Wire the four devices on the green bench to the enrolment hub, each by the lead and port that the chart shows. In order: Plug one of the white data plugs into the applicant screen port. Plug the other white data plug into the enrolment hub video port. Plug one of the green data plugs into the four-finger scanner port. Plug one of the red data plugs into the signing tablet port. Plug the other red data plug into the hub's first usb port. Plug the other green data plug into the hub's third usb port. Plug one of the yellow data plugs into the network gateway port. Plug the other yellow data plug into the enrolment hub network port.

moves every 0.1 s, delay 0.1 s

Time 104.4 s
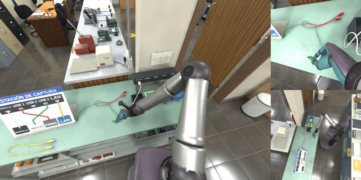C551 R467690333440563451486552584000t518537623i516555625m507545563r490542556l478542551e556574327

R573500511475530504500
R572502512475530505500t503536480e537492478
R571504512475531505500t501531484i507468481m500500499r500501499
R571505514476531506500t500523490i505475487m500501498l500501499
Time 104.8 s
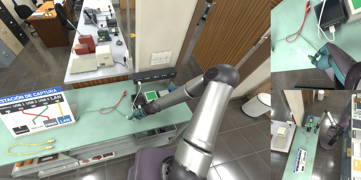C551 R491690338421546459510575565000t520537623i516555625m507545563r490542556l478542551e573571320

R569506515477531507500t499516494i504482492
R569508516477531508500i503482492
R567511518477531509500t499516494m500499501
R564513521477530510500l500499501
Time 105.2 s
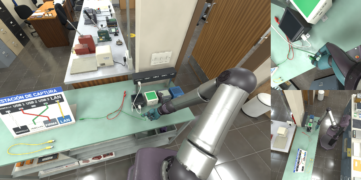C551 R514692344407530481522591535000t519536624i516555625m507546561r490543555l478543550e581571314

R558515524478528511500
R548516526480525512500
R535516528484520511500t499518493i503481491l501500500
R519514530489514508500t500522491i505477489
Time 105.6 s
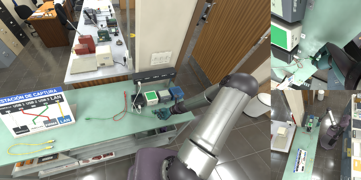C551 R534696354402517507517599502000t518536624i516555625m507545562r490543555l477542551e587577315

R506511531t501523491i502475488
R497509530498503502500t504516495i498482492
R495507524t507516494
R496504515500501500500i502483492
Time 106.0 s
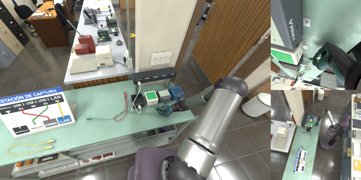C551 R539700365402511518509599490000t513536624i517555625m507545562r490543555l478542551e587585320

R498501506i500482492
hold
Ri503483493
hold
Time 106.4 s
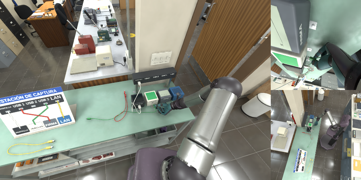C551 R538701369402511519509599490000t516535624i516555625m507545562r490543555l478542551e586587322

hold
hold
R500500500501499501500
R500501501502498501500
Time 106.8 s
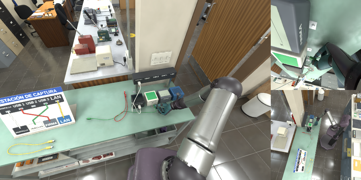C551 R538701369402511519509599490000t517536624i516555625m507545562r490543555l478542551e586587322

R499501502503498501500
R499501503504498502500t501517494i503482492
R499501503504498502500
R499501503504498502500
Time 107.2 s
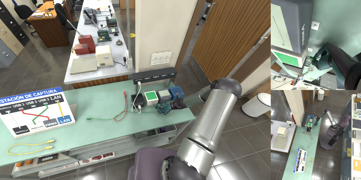C551 R537702370402508517507600494000t517536624i516555625m507545562r490543555l478542551e587589322

R499501502504498501500
R499501503503498501500
R499501503502498501500
R499500504
